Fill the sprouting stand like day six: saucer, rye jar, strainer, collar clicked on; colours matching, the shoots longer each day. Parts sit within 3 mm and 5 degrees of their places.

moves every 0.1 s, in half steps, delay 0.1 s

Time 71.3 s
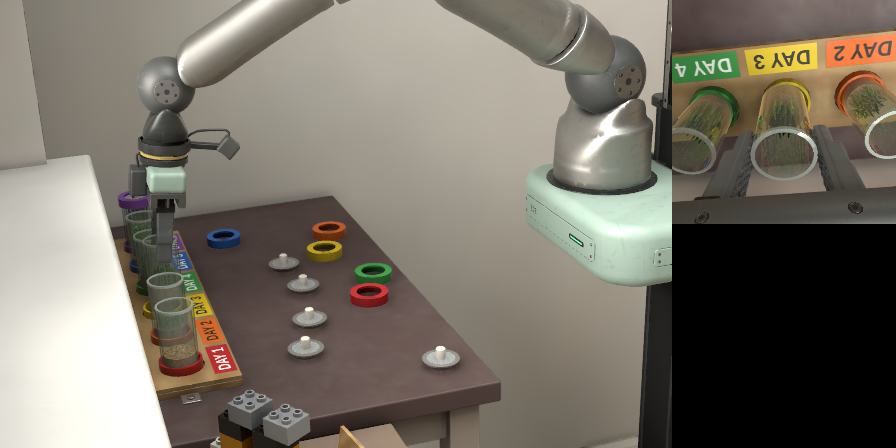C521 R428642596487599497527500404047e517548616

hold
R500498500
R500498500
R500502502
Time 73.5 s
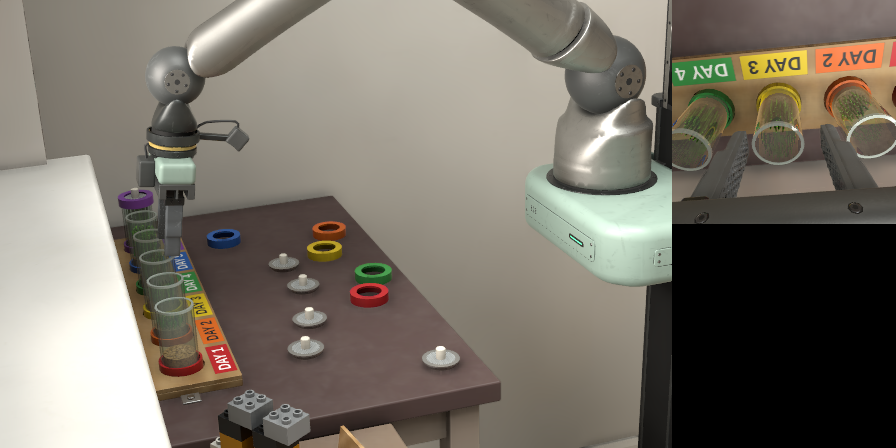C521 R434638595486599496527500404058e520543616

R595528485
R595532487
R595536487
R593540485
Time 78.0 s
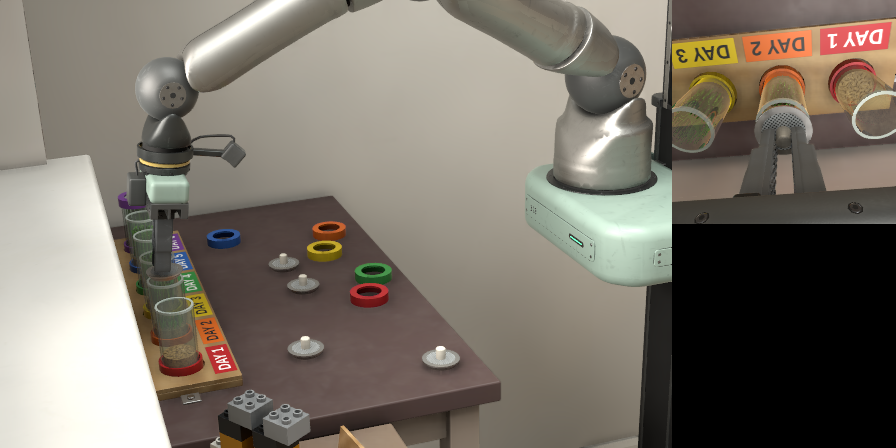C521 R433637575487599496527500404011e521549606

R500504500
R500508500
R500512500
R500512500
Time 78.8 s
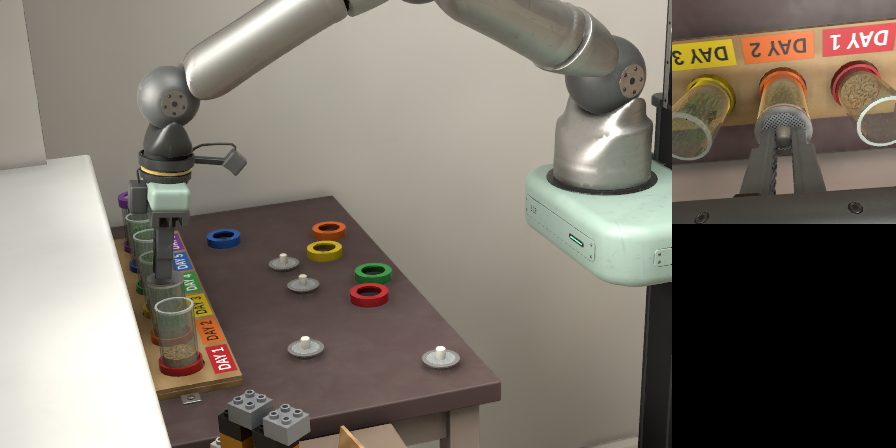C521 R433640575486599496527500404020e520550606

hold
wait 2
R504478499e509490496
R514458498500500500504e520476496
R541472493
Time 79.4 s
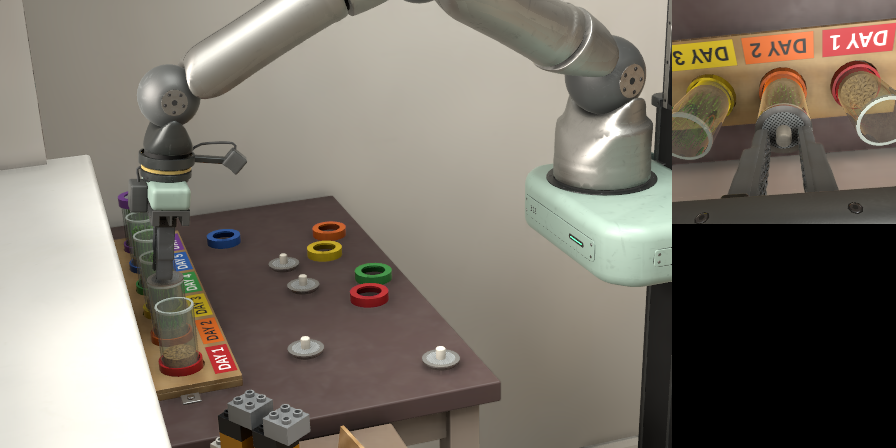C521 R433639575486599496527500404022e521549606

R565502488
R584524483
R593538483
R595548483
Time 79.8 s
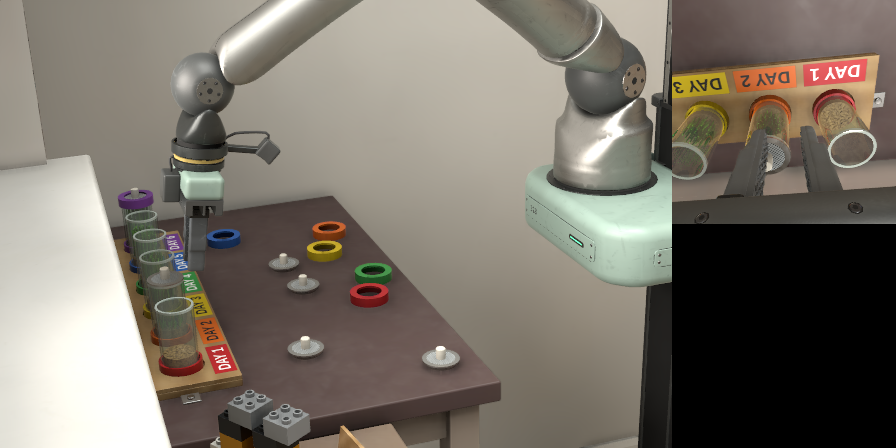C521 R446637572486599496527500404026e530539604

R592550482
R590552482
R585554485
R565546488
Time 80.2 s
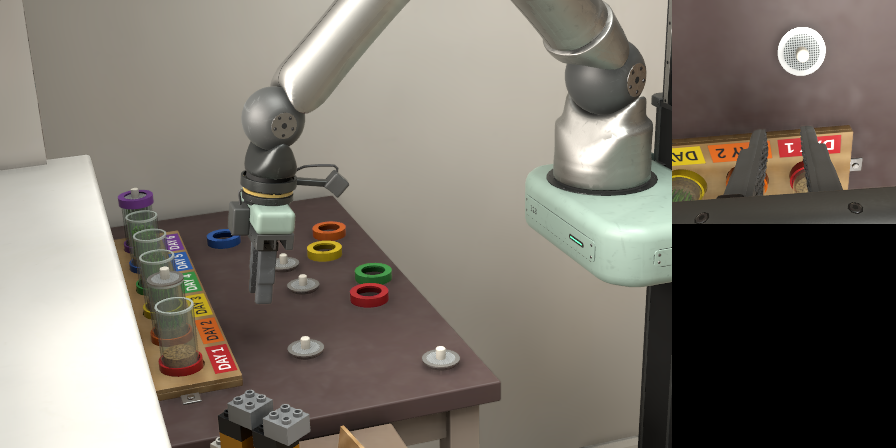C521 R467649568486599496527500404026e539534600

R541536493
R520522496500500498500
hold
hold
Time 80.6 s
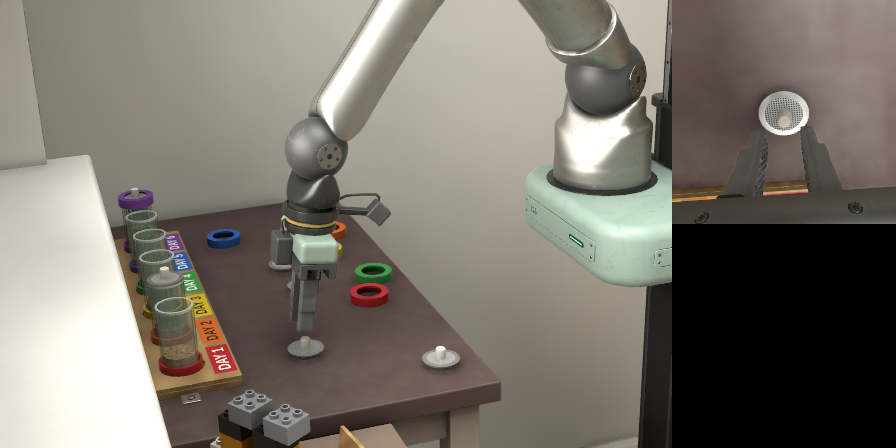C521 R477657566486599496527500404026e542534598

hold
R500518500
R500536500
R500534500
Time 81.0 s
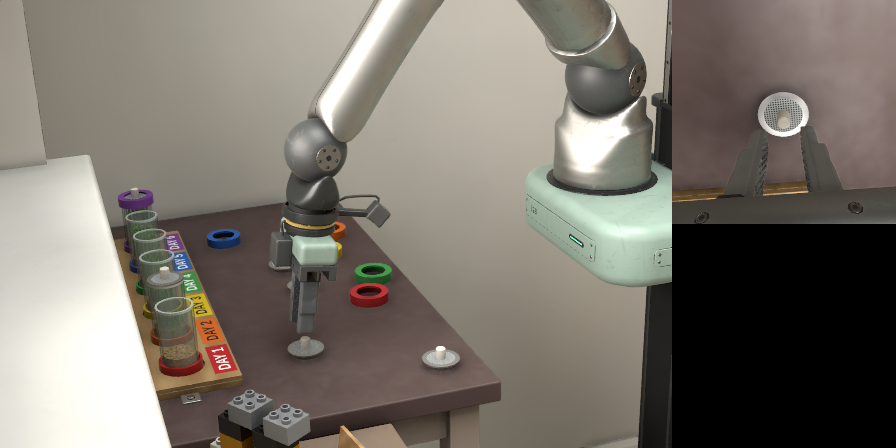C521 R477658566487599496527500404026e541535597

R500522500
R500510500
hold
R500500500
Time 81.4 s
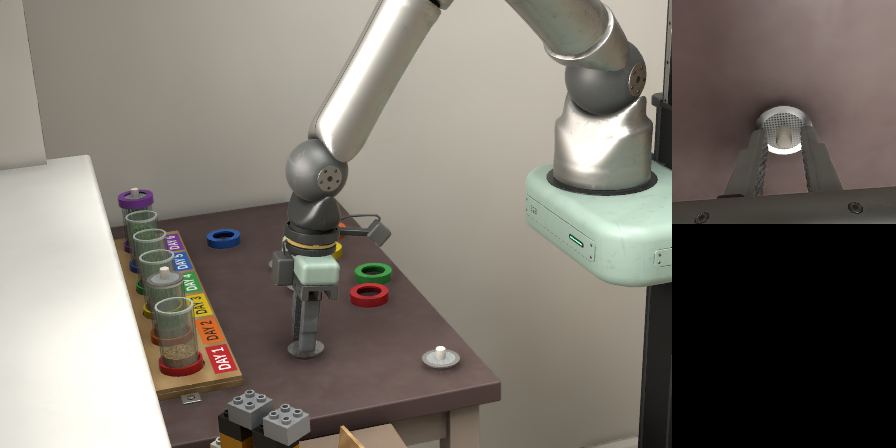C521 R477664566487599496527500404026e538538596

R500500500500500500483
hold
hold
hold
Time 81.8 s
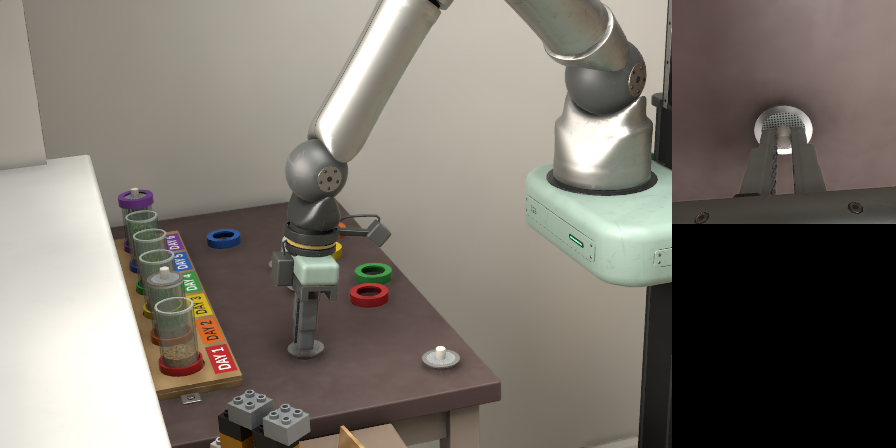C521 R477664566487599496527500404011e538538596

R500500500500500500497
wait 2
R500474500
R498444498
R491428497
R481426495
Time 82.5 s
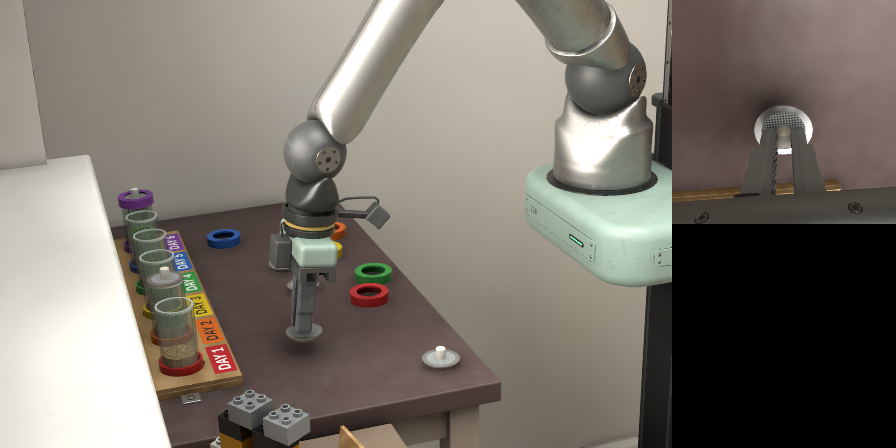C521 R477655566487599496527500404011e541535598

R468430491
R457438487
R444452484
R433464479
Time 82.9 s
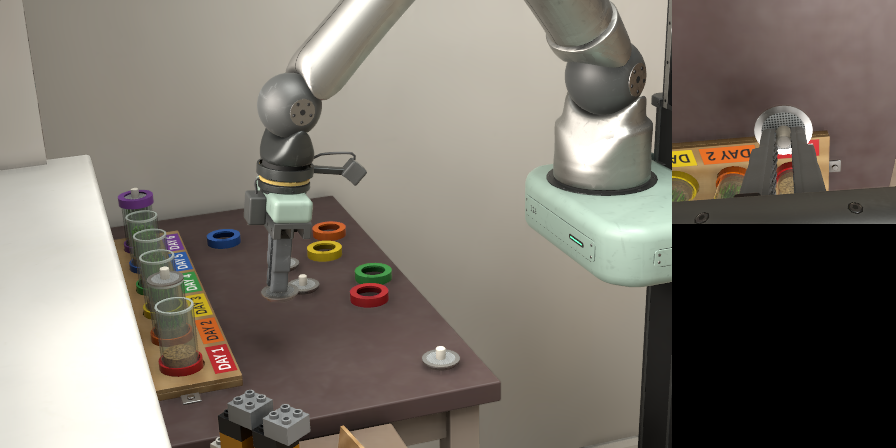C521 R469641564487599496527500404011e543531601

R420476476
R414484473
R412490473
R416496474
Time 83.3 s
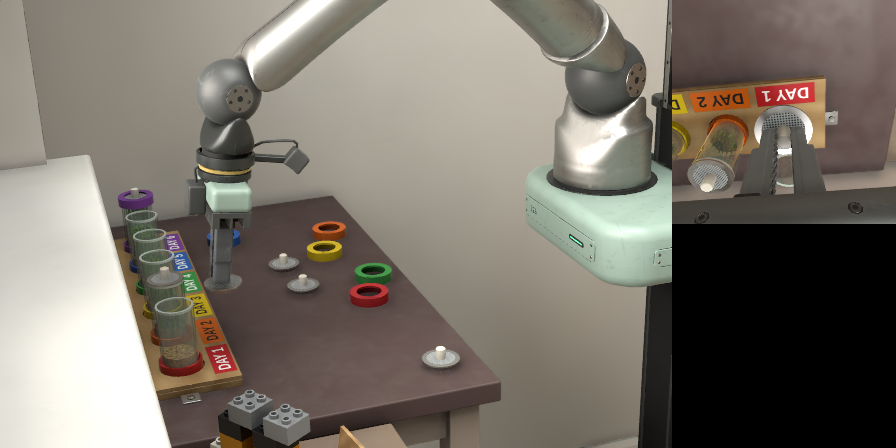C521 R451635558487599496527500404011e534540599

R435508479
R459516487
R482510493
R493502497
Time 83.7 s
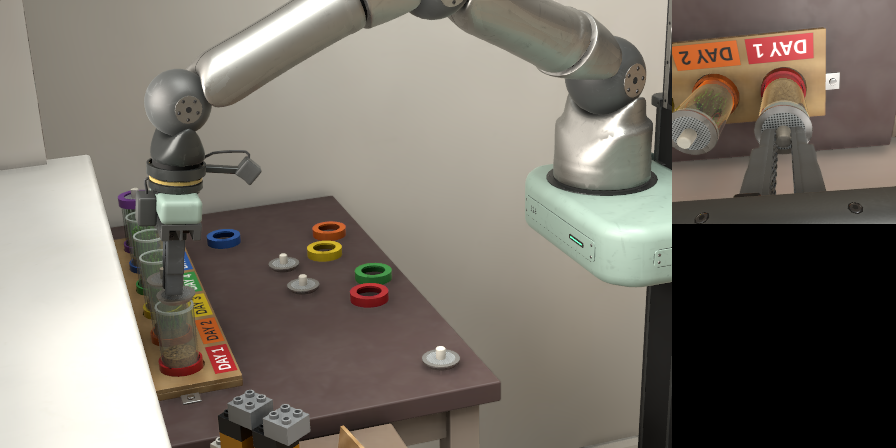C521 R439637555487599496527500404011e524553597

hold
hold
R500504500
R500506500
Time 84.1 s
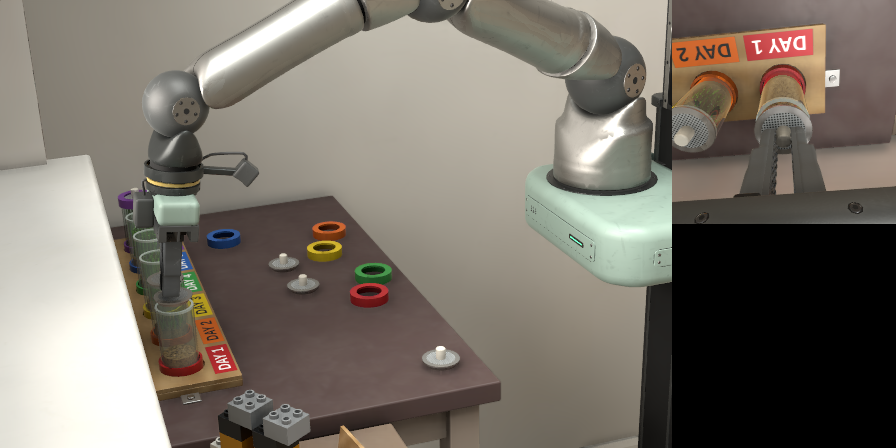C521 R438637554487599496527500404011e523554597

R500510500
R500512500
R500512500
R500506500500500500511
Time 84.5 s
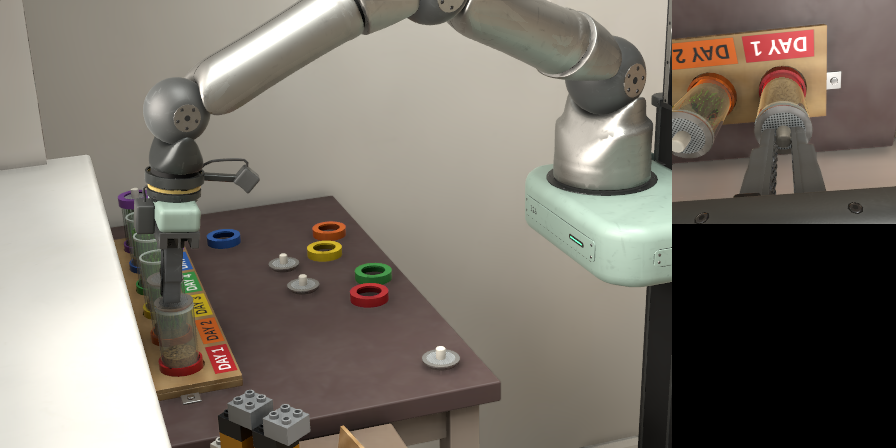C521 R438640554487599496527500404011e523555596

hold
R500500500
hold
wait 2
R504476501
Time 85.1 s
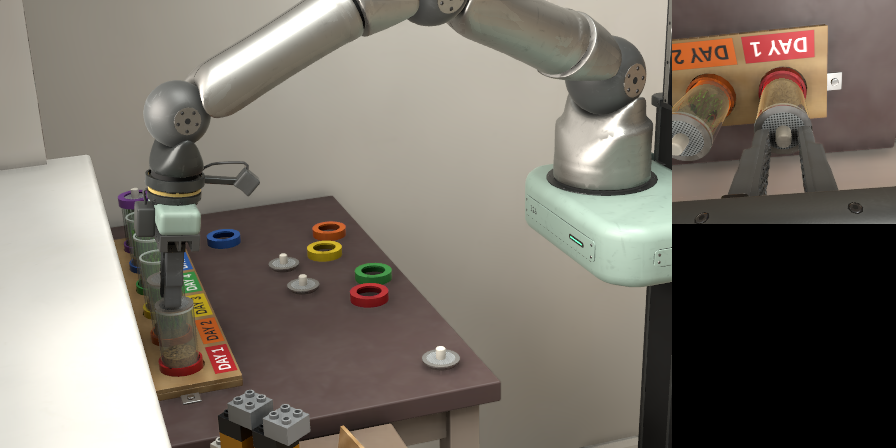C521 R438640554487599496527500404022e523555596

R514456500500500500504e520472498
R541464501
R567486500
R587502501
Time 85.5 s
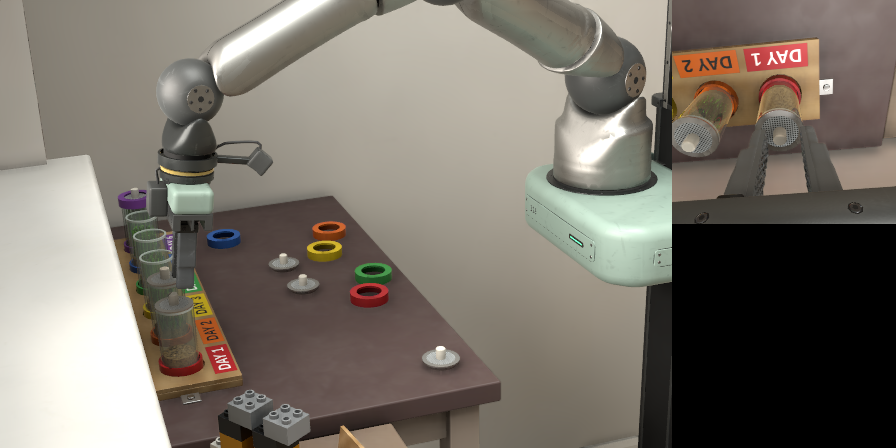C521 R444634554487599496527500404026e527549596

R600516500
R604526500
R602528500
R602530500
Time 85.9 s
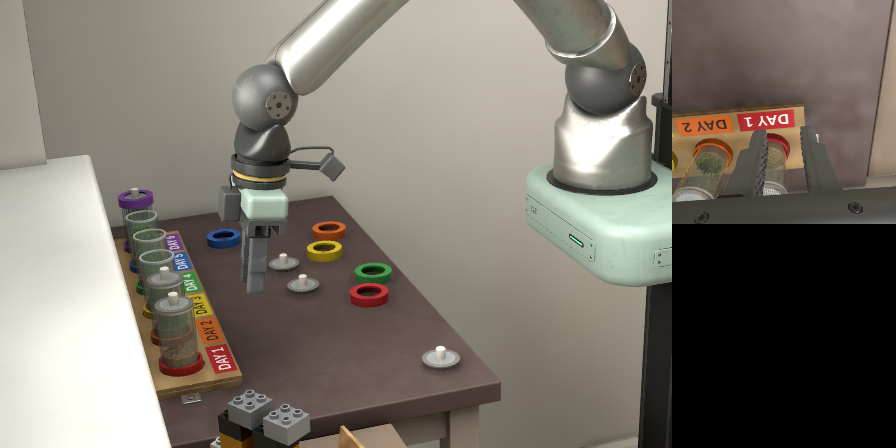C521 R466638555486599496527500404026e541536596

R602530502
R602530502
R602530500
R600530500
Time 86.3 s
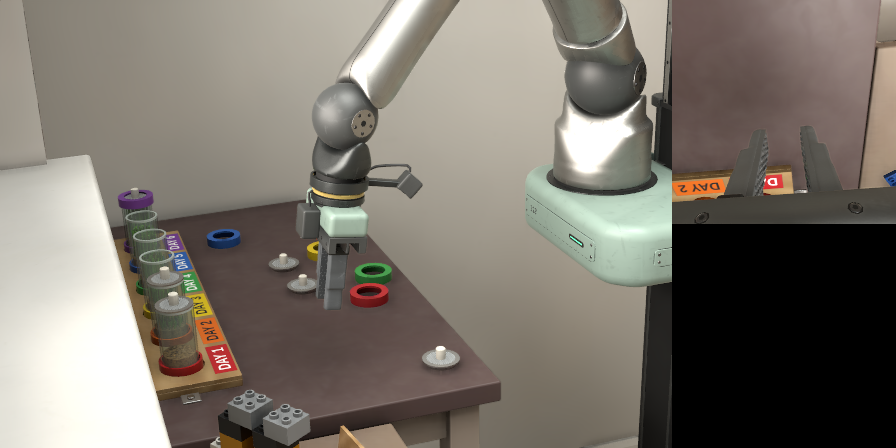C521 R489645555486599496527500404026e552528596

R600530500
R598532501
R591534500
R569534500
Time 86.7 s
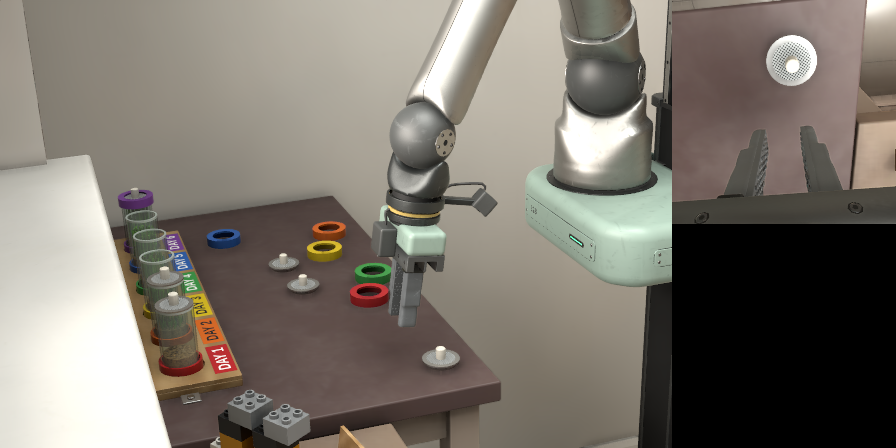C521 R511652555486599496527500404026e562524595

R545528500
R521516502
R508506501
hold
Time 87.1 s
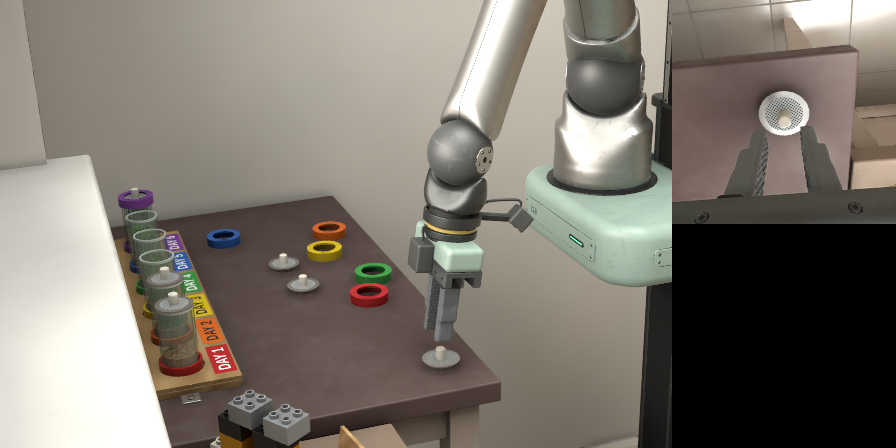C521 R520657555487599496527500404026e566524593

hold
R498518500
R498536500
R500534498
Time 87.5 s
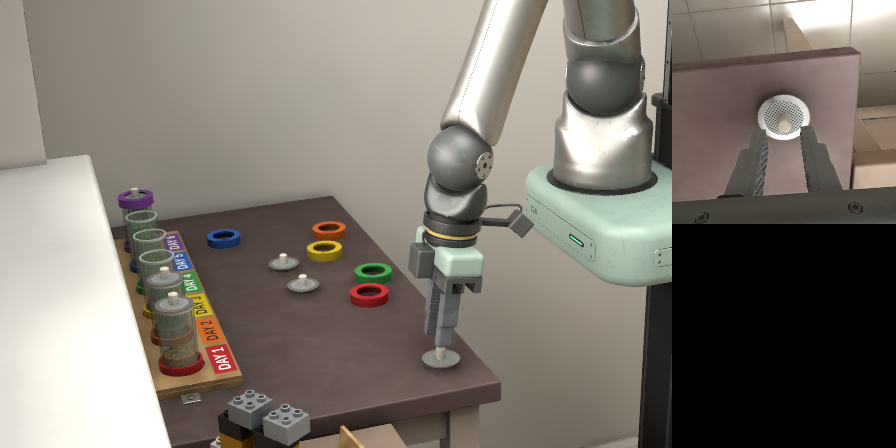C521 R520660555487599496527500404026e566525592

R500522500
R500510500
hold
hold
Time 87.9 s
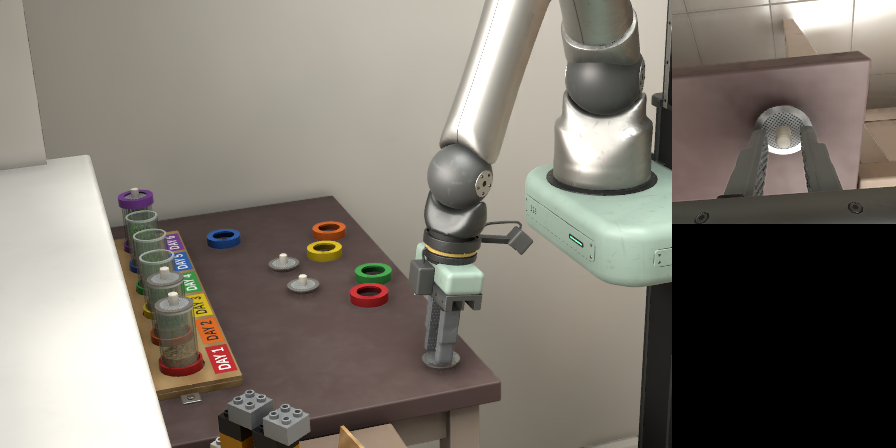C521 R520664555487599496527500404026e563529589

R500500500500500500483
hold
hold
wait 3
R492480503
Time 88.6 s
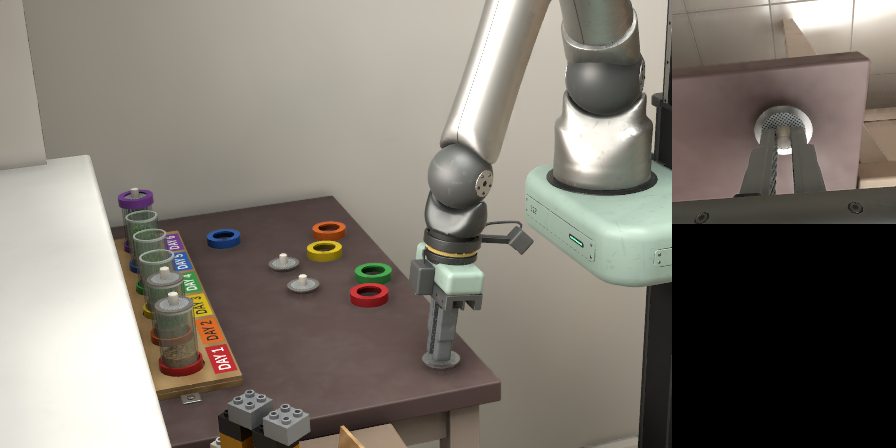C521 R520664555487599496527500404011e563529589

R479460510
R453456521
R428464531
R415468536e466494528
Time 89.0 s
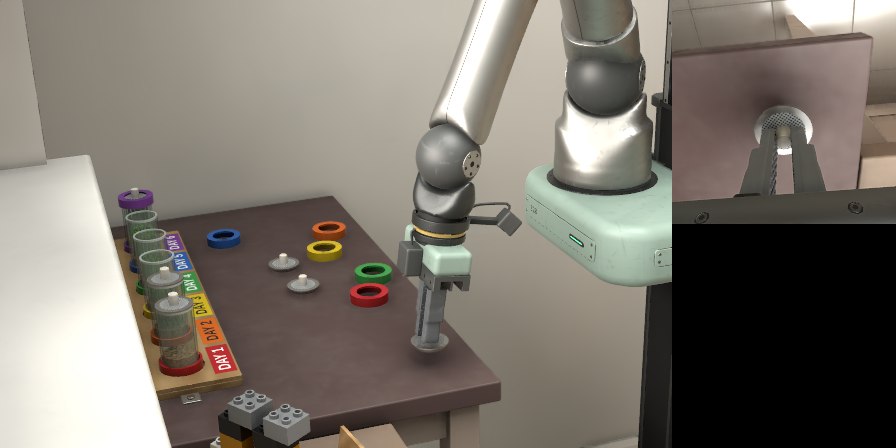C521 R514657557487599496527500404011e562525594

R411470538
R411472538
R409472539
R411472538
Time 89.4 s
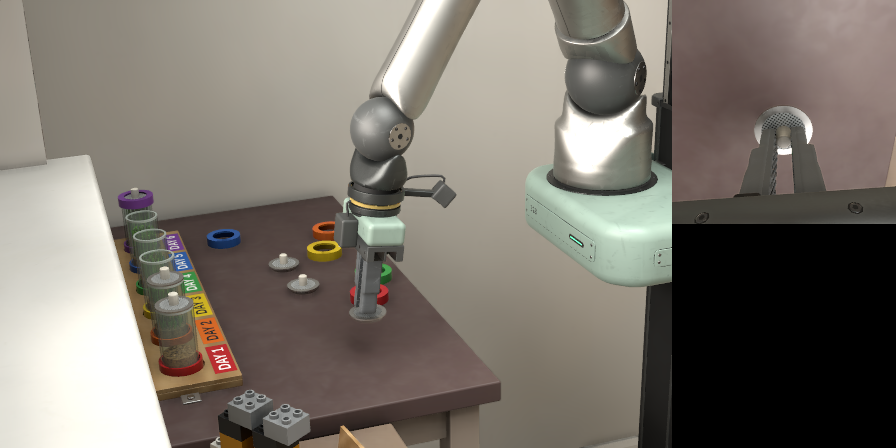C521 R495650566487599496527500404011e554525600

R411472538
R410472540
R409472539
R409472539
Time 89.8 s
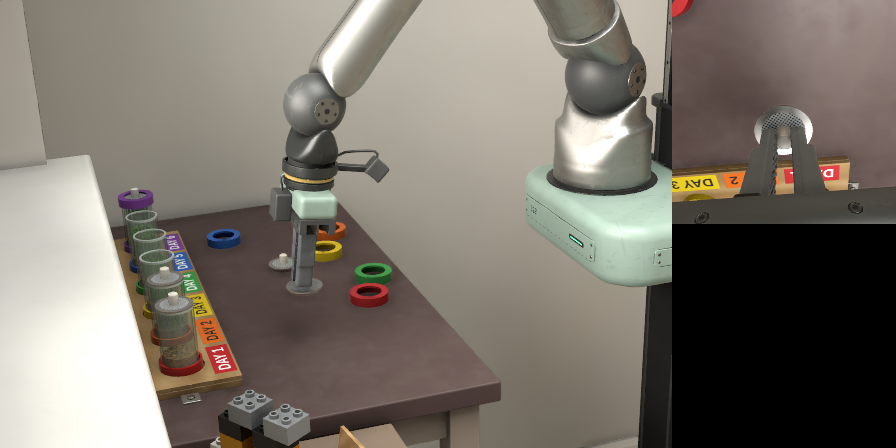C521 R475644574487599496527500404011e545526606

R409474539
R411472538
R411472538
R409476539
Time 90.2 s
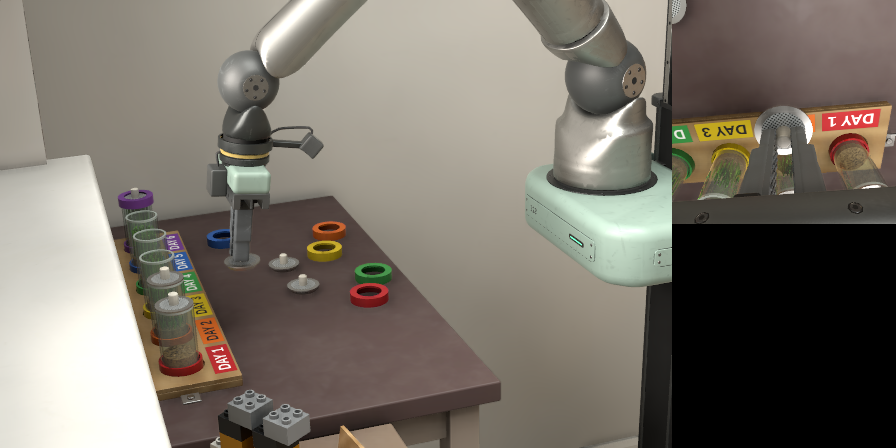C521 R455637583487599496527500404011e535531610

R409480539
R413490538
R421502534
R445518524
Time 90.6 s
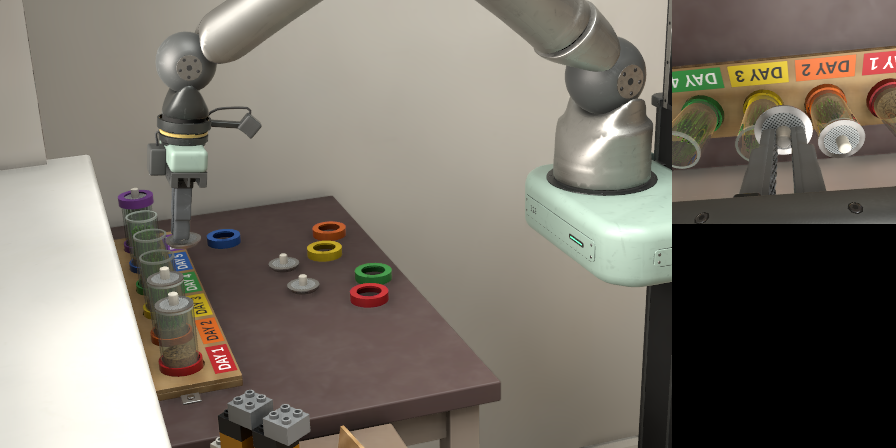C521 R435633592487599496527500404011e523540615

R472526511
R488518502
hold
hold
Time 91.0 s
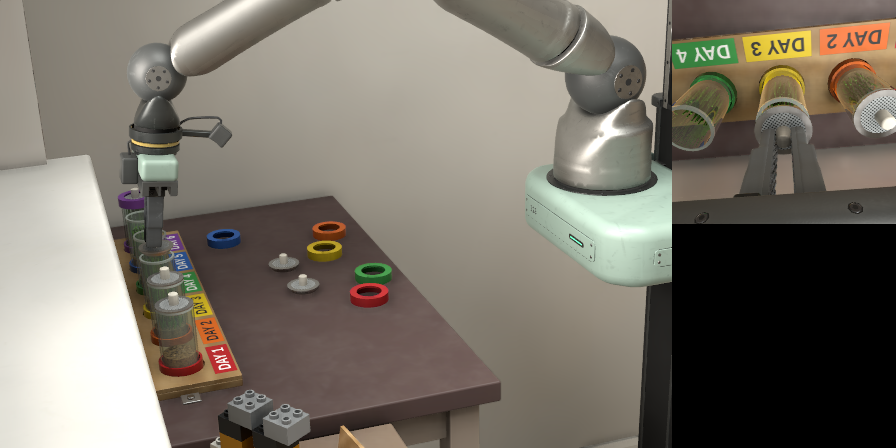C521 R427637595487599496527500404011e517547616

hold
R500504500
R500508502
R500512502
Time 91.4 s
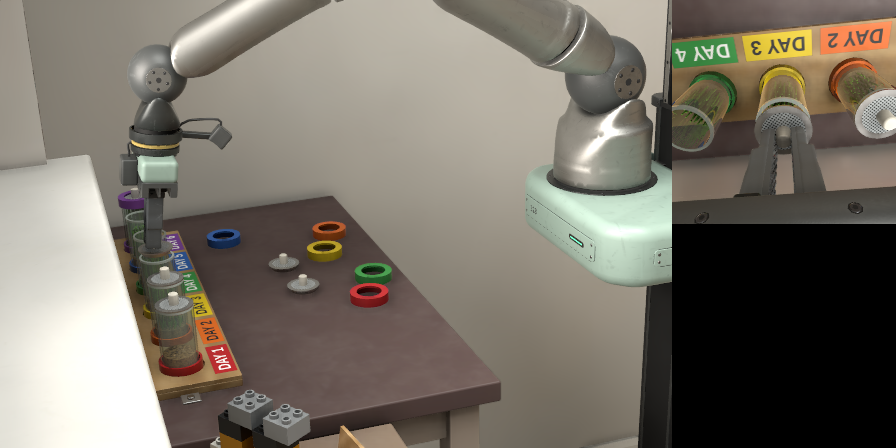C521 R426638595487599496527500404011e517547616

R500512500
R500510500
R500506500500500500511
hold
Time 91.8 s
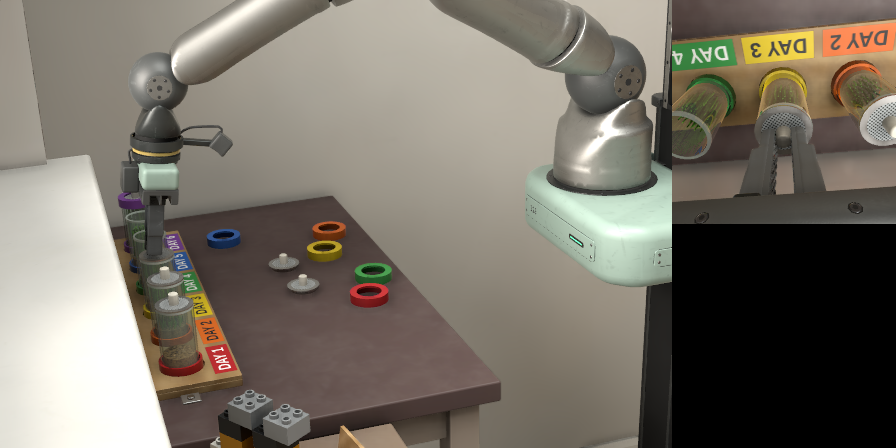C521 R427640595487599496527500404012e516548616

hold
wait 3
R509482503
R520468509500500500504
R546476520
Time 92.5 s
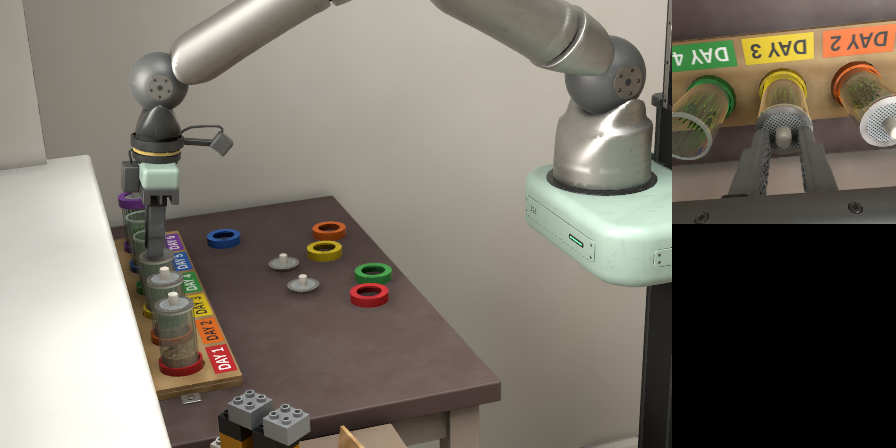C521 R427639596487599496527500404022e517547616

R570498530
R586510537
R591514541
R591518541e551448513
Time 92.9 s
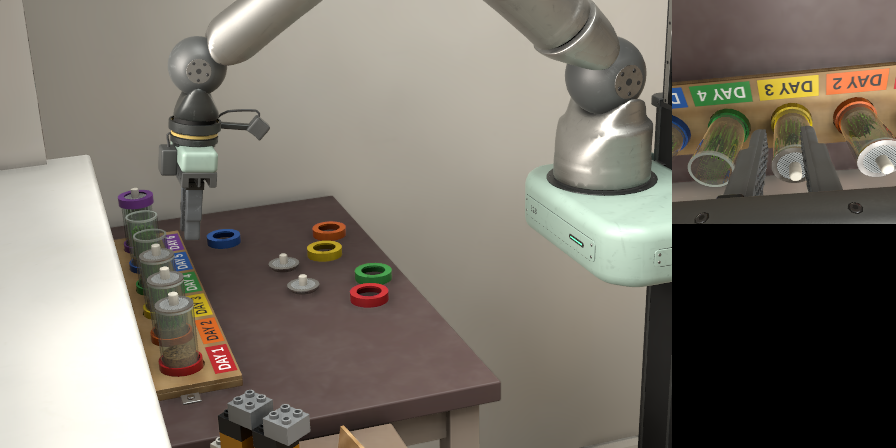C521 R441637602486599496527500404026e526534619

R590520539
R588528539
R584536540
R573548534
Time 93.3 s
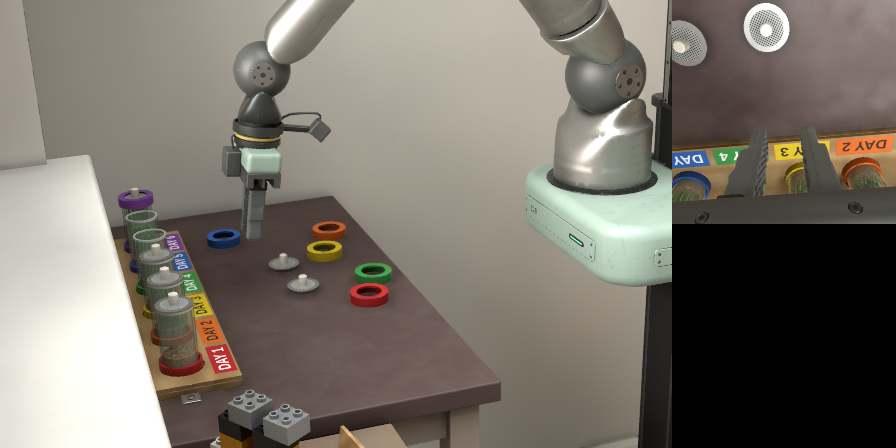C521 R461642611486599496527500404026e537524623

R558556526
R535554514
R516546507
R505526503
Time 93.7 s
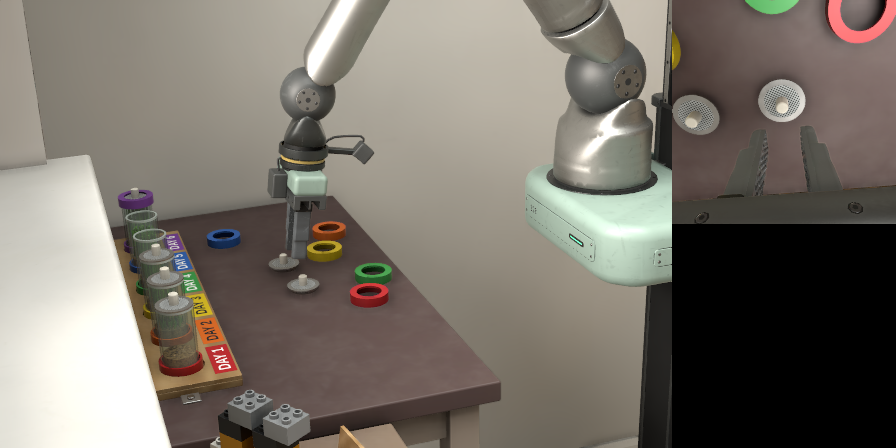C521 R474653616486599496527500404026e537523626

R502508500
hold
hold
R500518500
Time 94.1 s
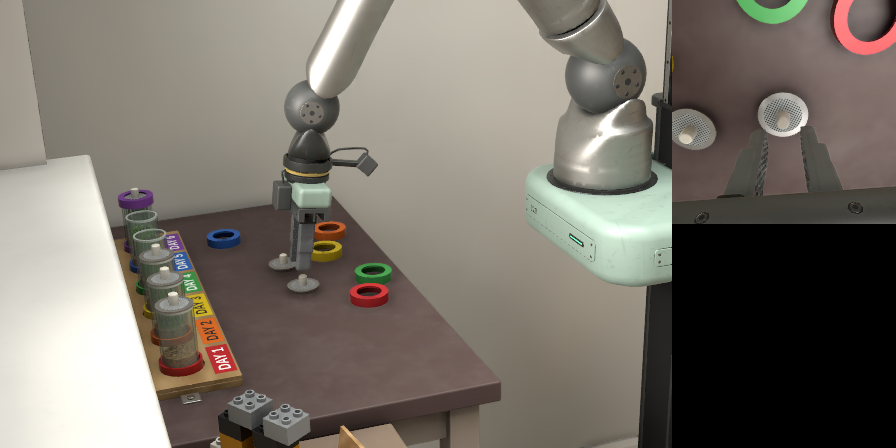C521 R475657617487599496527500404026e535525625

R500536500
R498534500
R498520500
R500510500
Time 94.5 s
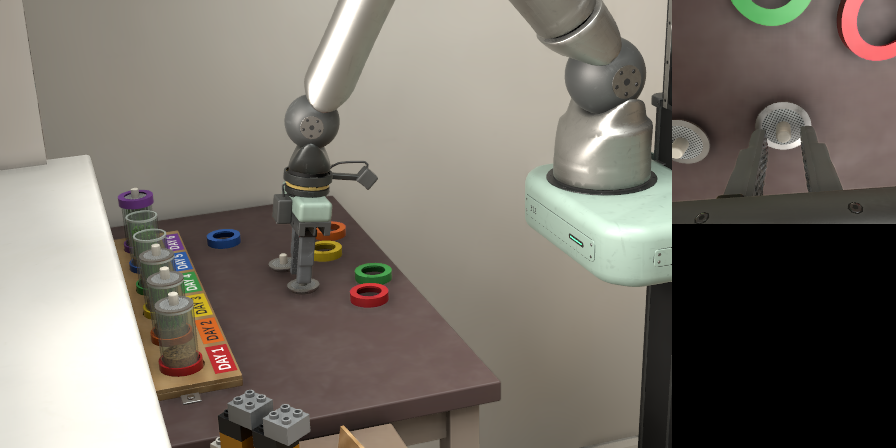C521 R475662617487599496527500404026e531528625

hold
hold
R500500500500500500483
hold
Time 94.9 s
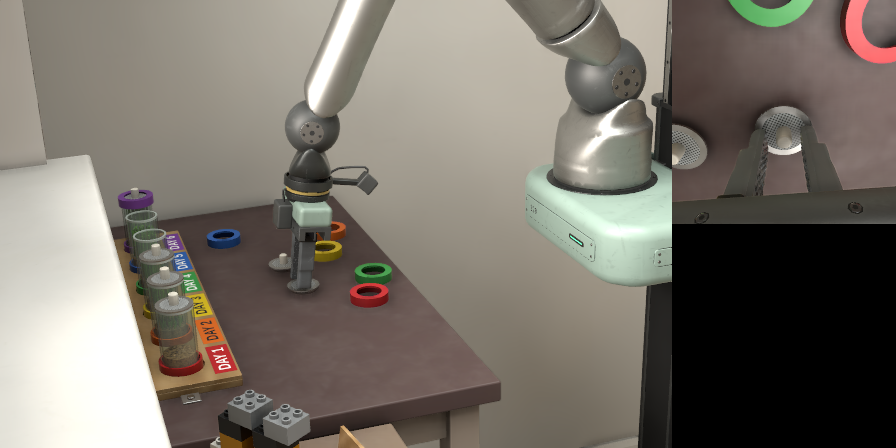C521 R475664617487599496527500404026e530529625

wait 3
R500500500500500500497
hold
hold
R496474499
R486448499
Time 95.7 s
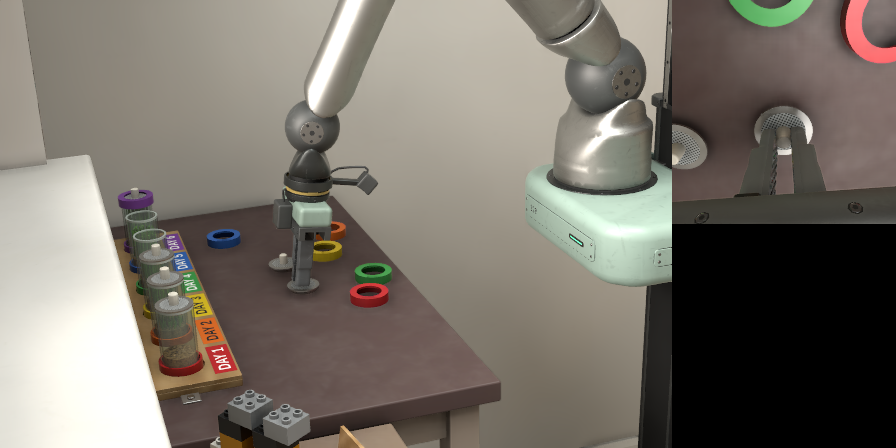C521 R475664617487599496527500404011e530529625

R461436499
R435438499
R418442498
R411448500
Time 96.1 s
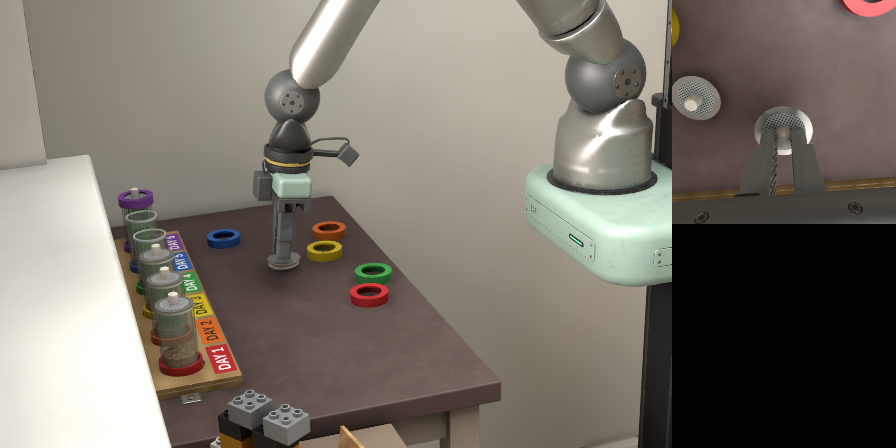C521 R466651616487599496527500404011e534525626

R407454500
R406458498
R404460497
R402464499
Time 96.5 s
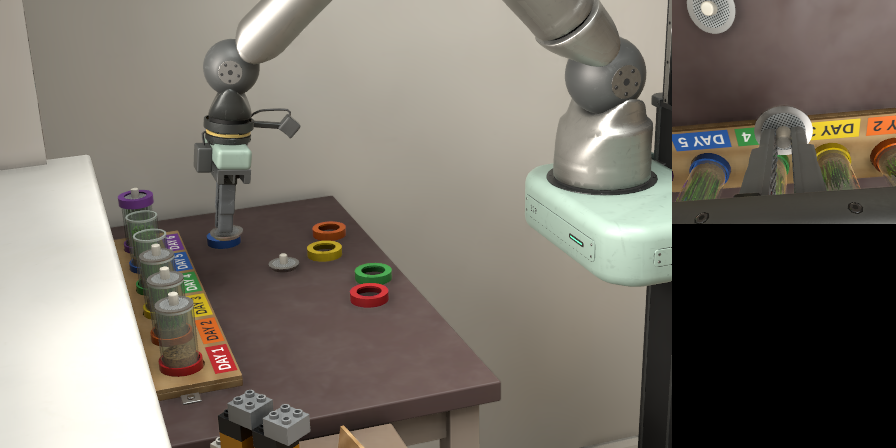C521 R446640616487599496527500404011e528531626

R408474498
R416486499
R439508499
R465522498
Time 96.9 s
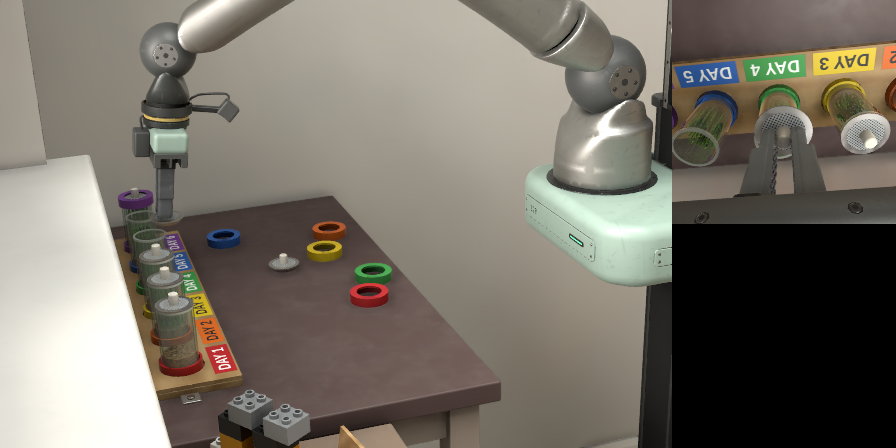C521 R426634616487599496527500404011e517542626

R486516499
hold
R500500500
hold
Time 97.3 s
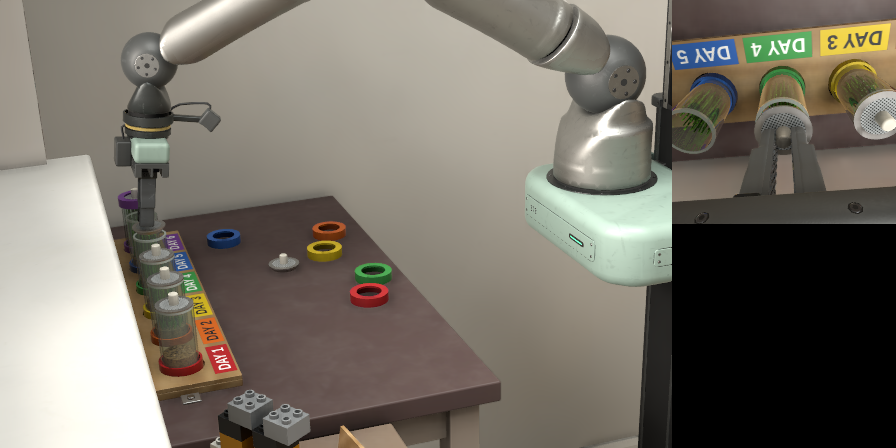C521 R421637616487599496527500404011e513548626

hold
R500504500
R498508500
R498512500
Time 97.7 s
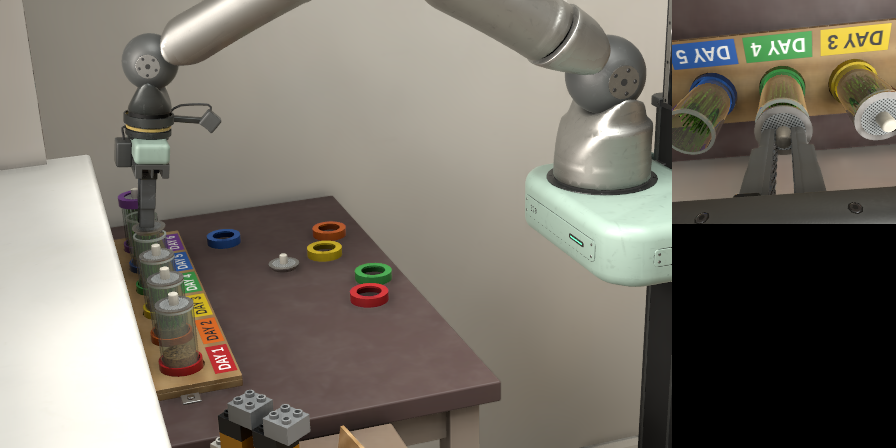C521 R421638616487599496527500404011e513548626

R500512502
R502510502
R500506500500500500511
hold
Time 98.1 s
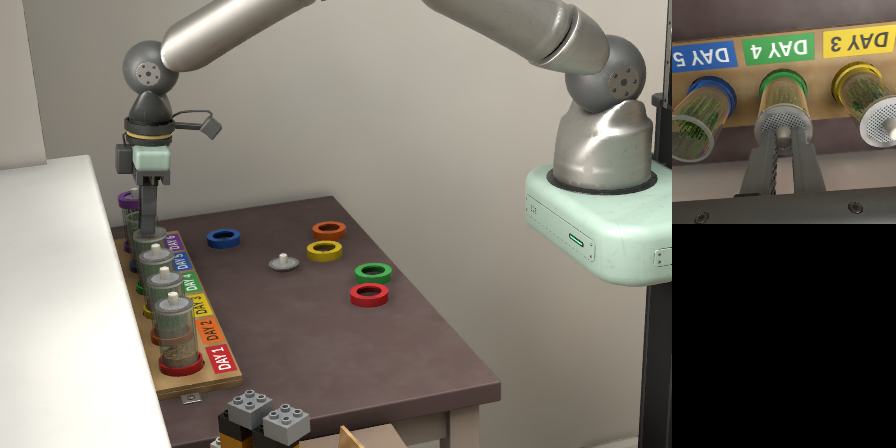C521 R421640616487599496527500404012e512549626

hold
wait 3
R502478502
R509460505500500500504
R531468513502500498500
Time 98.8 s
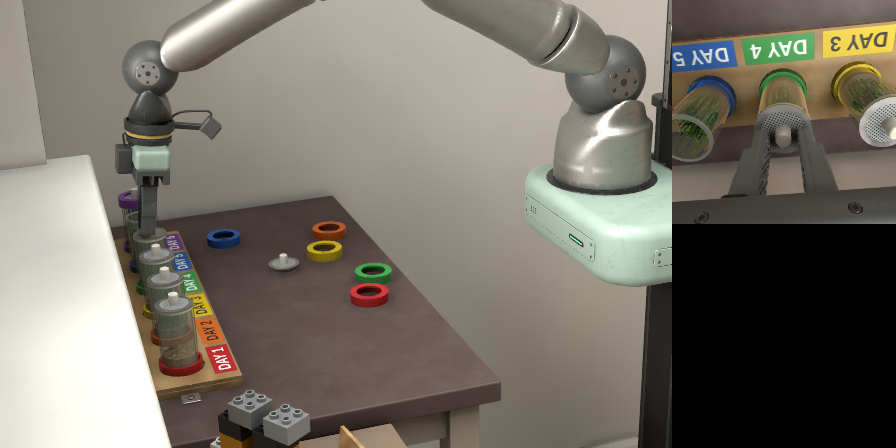C521 R421639616487599496527500404022e513548627

R551492523501500496500
R569512534501500494500e533456504
R580528541501500494500
R584538538503500493500
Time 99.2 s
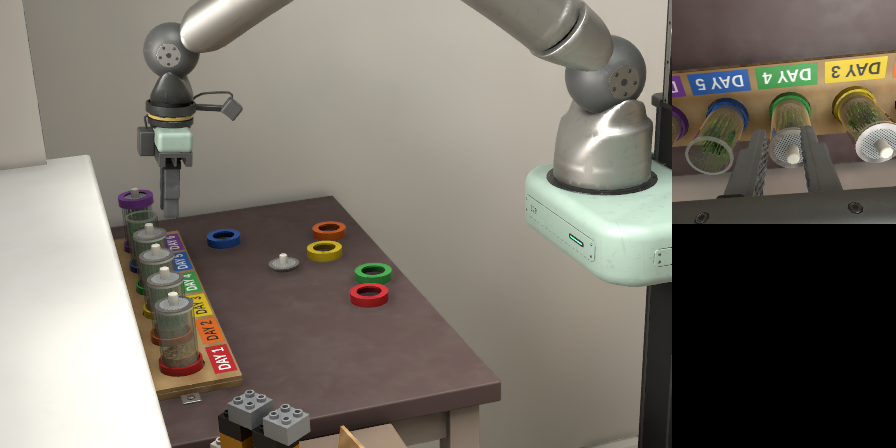C521 R431636621489599497527500404026e519539628

R584540540503500491500
R582544540503500491500
R580544541503500493500
R578546537501500494500
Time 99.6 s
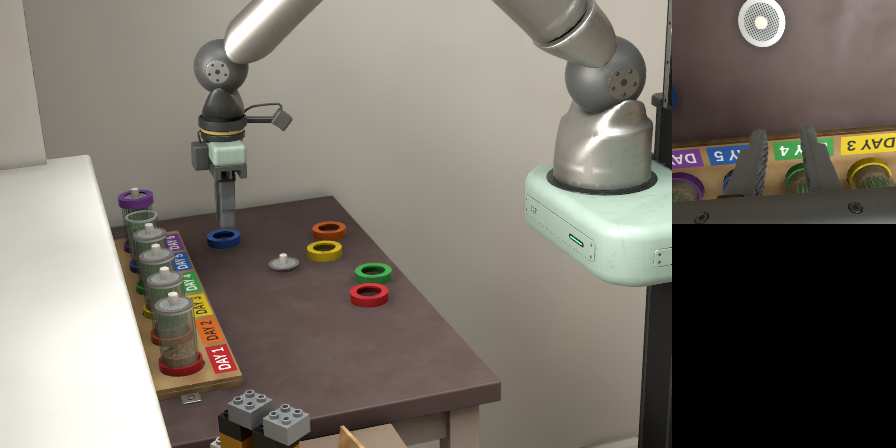C521 R450645630495600499528500404026e525532630

R573546534501500494500
R555540525501500494500
R535530514501500496500
R516518507
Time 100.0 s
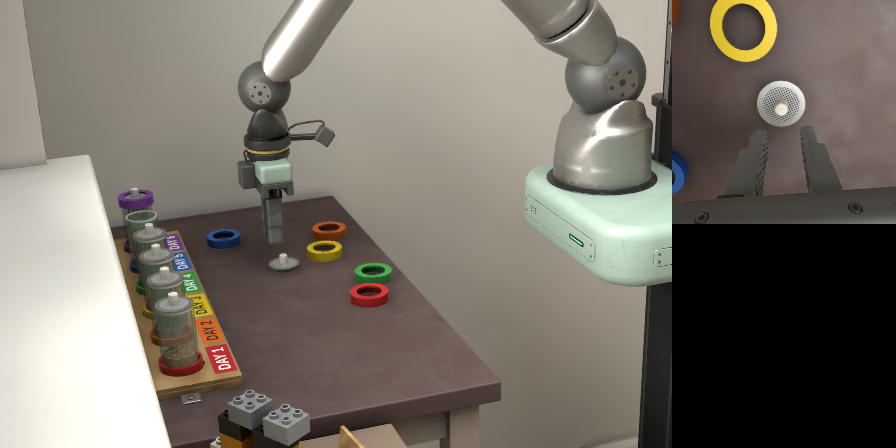C521 R465655637499600499528500404026e527529634

hold
R500500500
hold
R500502500
R500518500
R500534500
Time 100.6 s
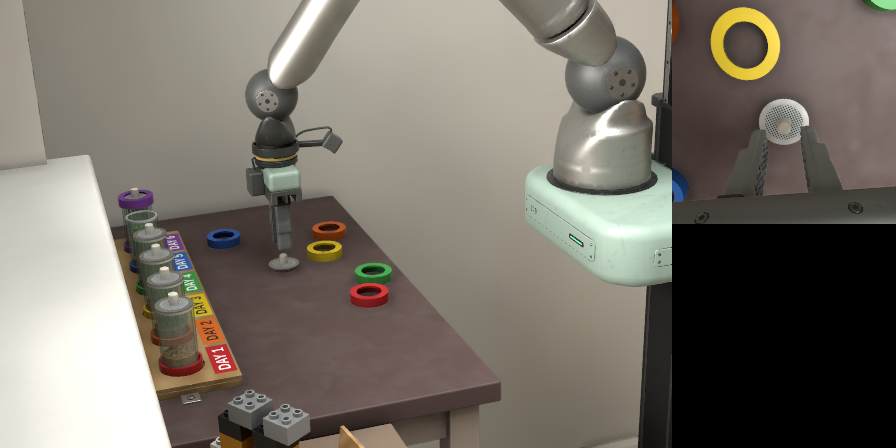C521 R468657638500600500527500404026e527530634

R500534500
R500522500
R500510500
R500504500
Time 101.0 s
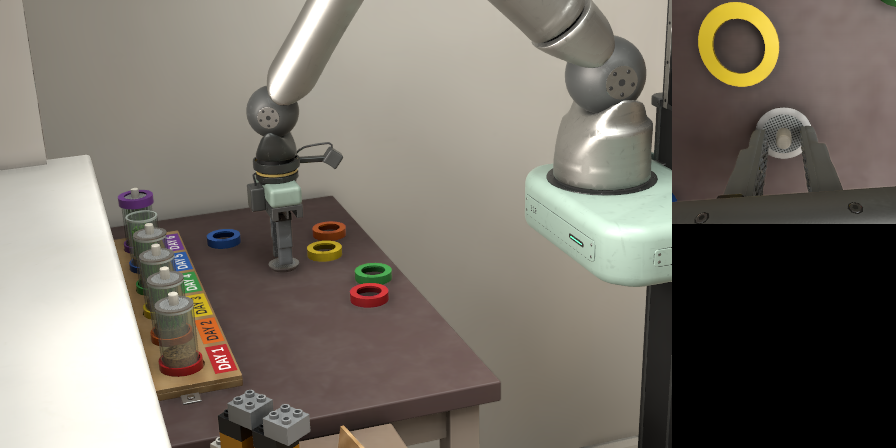C521 R468664638500600500527500404026e523533634

hold
R500500500500500500483
hold
hold
